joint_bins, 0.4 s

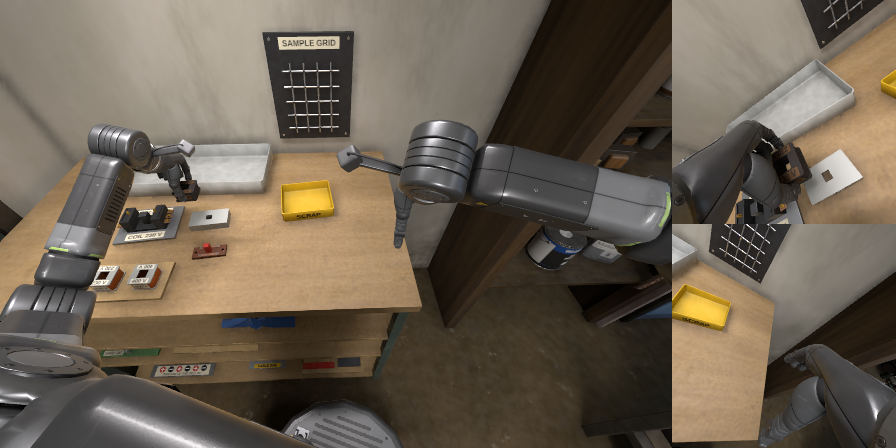R joints 89 18 -82 112 -126 98 -92, 437 10 220, 0 0 -100, 100 0 0, 96, tips 15 -12 123, 21 106 124, 4 106 125, -13 107 122, -28 104 102. L joints 19 51 9 89 37 -80 17, 473 563 117, 0 0 -100, -90 -43 0, 31, tips 15 -15 124, 16 -76 126, 6 -44 63, -10 -42 57, -22 -41 51. Torso joints 352. Base. Camera 71 27 591, 63 20 -75, 30 -95 0

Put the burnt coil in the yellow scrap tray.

128 128 128 128 128 128 128 255 128 128 128 128 128 128 128 128 128 128 128 128 128 128 128 162 101 87 137 96 110 158 42 128 128 128 128 128 128 128 128 128 128 128 128 128 128 128 128 128 128 128
